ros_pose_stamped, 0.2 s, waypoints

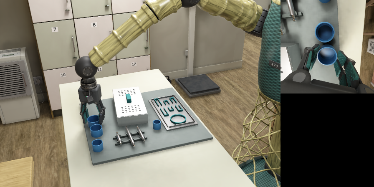R 948 -289 53, -1 0 -100, 78 -63 -1, 56. Base. Camera 1325 762 763, -44 -76 -48, -85 52 -4
pose: {position: {x: 0.9479, y: -0.2890, z: 0.0529}, orientation: {x: -0.903, y: -0.430, z: 0.002, w: 0.003}}
gripper: {position: 0.0559}
base: {forward: 0.0000, left: 0.0000, turn_left: 0.000}

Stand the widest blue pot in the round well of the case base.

pose: {position: {x: 0.9420, y: -0.2848, z: 0.0824}, orientation: {x: -0.903, y: -0.430, z: 0.002, w: 0.002}}
gripper: {position: 0.0531}
